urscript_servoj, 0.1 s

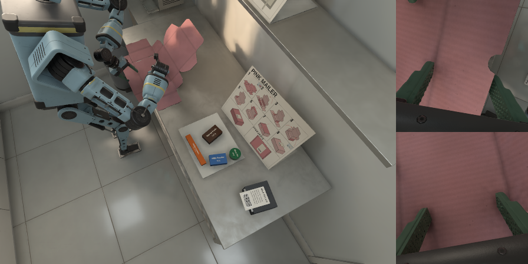R joints 54 40 -58 106 -107 65 -45, 406 -97 19, -3 58 -82, 100 4 -1, 89. L joints 88 4 -124 124 -156 91 44, 268 -12 3, 48 -13 -87, -88 -3 -48, 74. Torso joints 452. Base. Camera 243 -1004 1071, 19 39 -90, 90 -44 0
servoj([0.9478, 0.7061, -1.0070, 1.8526, -1.8629, 1.1283, -0.7790]) # right
rq_move(49) # right
servoj([1.5324, 0.0708, -2.1619, 2.1617, -2.7270, 1.5885, 0.7756]) # left
rq_move(83) # left
set_torso([0.452])
set_base([0.000, 0.000, 0.0000])

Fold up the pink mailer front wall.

servoj([0.9406, 0.6968, -1.0150, 1.8268, -1.8655, 1.1225, -0.7935]) # right
rq_move(47) # right
servoj([1.5472, 0.0813, -2.1516, 2.1587, -2.7152, 1.5720, 0.7628]) # left
set_base([0.000, 0.000, 0.0002])
